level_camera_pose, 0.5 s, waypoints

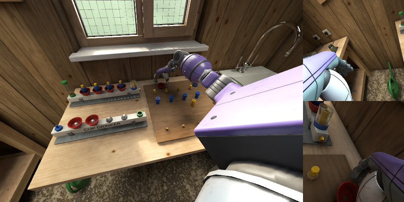R 66 430 621, 0 100 0, -83 1 56, 65, tips 15 6 125, 24 86 125, 7 87 125, -10 40 66. L -477 134 -106, 0 100 0, 69 0 -72, 96, tips 15 12 123, 21 -106 124, 4 -106 125, -13 -107 122. Base. Head -44 44. Camera 475, 0 70 72, 100 0 0
R517608405500600500417501556065t500500500i500500500m500500500r500500500 L381534223500600500569500428096t500500500i500500500m500500500r500500500 B500500500 E500500

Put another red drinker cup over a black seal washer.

R516611405500600500417501556047t500511500i499490500m500490500r500500498
